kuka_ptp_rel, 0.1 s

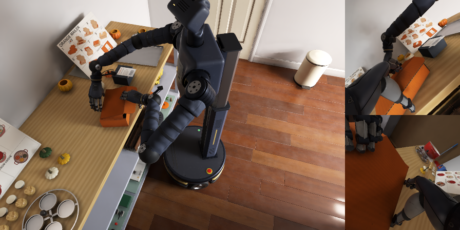R joints 60 32 -66 76 88 -61 -50, 595 -101 915, 9 -1 -100, 15 99 0, 96, tips 16 -12 123, 21 106 124, 3 107 125, -13 107 122, -28 105 102. L joints 58 32 -101 130 -10 -64 79, 399 -49 951, 35 -29 -89, -69 57 -45, 96, tips 15 12 123, 21 -106 124, 4 -106 125, -12 -107 122, -28 -105 102. Torso joints 757. Base. Camera 250 818 1951, -6 -59 -81, -99 14 -3

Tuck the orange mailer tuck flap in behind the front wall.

R: PTP_REL {A1 -0.01, A2 0.03, A3 0.02, A4 -0.02, A5 0.02, A6 -0.01, A7 -0.06}
L: PTP_REL {A1 0.61, A2 -0.16, A3 0.20, A4 0.00, A5 1.54, A6 -0.17, A7 -0.36}
